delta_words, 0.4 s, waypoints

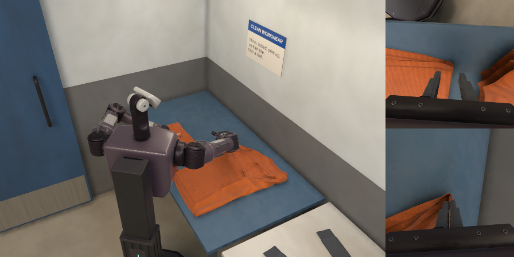R 234 1404 1797, 30 64 70, 41 -76 51, 3. L -130 1401 1531, 19 98 9, -41 0 91, 35. Base. Camera 2237, -1 58 81, 100 1 0

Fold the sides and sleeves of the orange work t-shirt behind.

R right 0 open 2 L down 20 away 1 tipaway 0 B500500500
